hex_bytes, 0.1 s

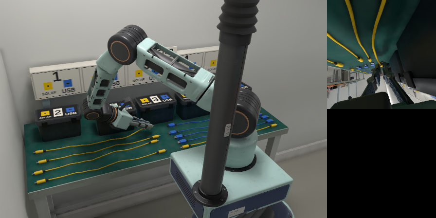R -47 741 1085, 70 55 46, -55 -1 84, 10. Camera 795, 2 52 85, 100 -4 0

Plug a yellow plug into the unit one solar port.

77A7FB7418278908EFFFF
